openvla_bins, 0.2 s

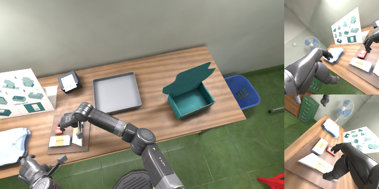R -391 186 825, -11 45 89, -99 5 -15, 83, tips 15 -2 124, 23 96 125, 6 96 126, -10 40 66, -21 39 60. L -459 309 660, -30 25 92, 85 52 13, 70, tips 15 -4 125, 23 -89 125, 6 -89 125, -10 -40 66, -21 -39 59. Base. Camera 910, -3 -43 -90

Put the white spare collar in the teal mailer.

128 130 134 129 132 126 221 128 128 128 128 128 128 128 128 128 128 128 128 128 128 128 128 128 128 128 128 128 186 128 128 128 128 128 128 128 128 128 128 128 128 128 128 128 128 128 128
